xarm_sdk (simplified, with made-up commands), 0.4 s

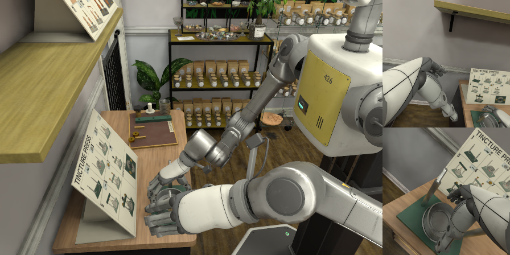R 558 -22 823, 1 3 -100, 99 13 1, 104, tips 8 -16 130, 25 119 131, 7 118 133, -11 119 128. L 563 312 1163, 16 -65 -74, -97 -24 0, 104, tips 9 10 133, 25 -112 135, 6 -113 135, -11 -113 131. Base. Camera 611 691 1600, -14 -82 -56, -99 15 2
right.set_servo_cartesian([557.8, -22.0, 823.3, 179.3, -1.7, 97.2])
right.set_gripper_position(850)
right.move_thumb(8.1, -15.7, 129.8)
right.move_index(24.7, 118.7, 131.1)
right.move_middle(7.0, 118.5, 132.6)
right.move_ring(-11.1, 118.9, 128.4)
left.set_servo_cartesian([562.8, 312.2, 1163.3, -179.9, -42.2, -76.0])
left.set_gripper_position(850)
left.move_thumb(8.8, 10.0, 133.1)
left.move_index(24.9, -112.4, 134.9)
left.move_middle(6.5, -112.6, 135.3)
left.move_ring(-11.4, -113.2, 131.3)
base.move(0.0, 0.0, 0.0)

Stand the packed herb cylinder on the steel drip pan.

right.set_servo_cartesian([549.9, -80.0, 877.2, 176.7, -6.1, 90.0])
right.move_thumb(8.4, -16.0, 130.0)
right.move_index(24.9, 119.1, 130.8)
right.move_middle(7.0, 118.1, 132.6)
right.move_ring(-11.1, 118.8, 128.5)
left.set_servo_cartesian([562.6, 312.0, 1163.5, -179.9, -42.1, -76.0])
left.move_thumb(8.8, 9.9, 133.1)
left.move_middle(6.5, -112.5, 135.3)
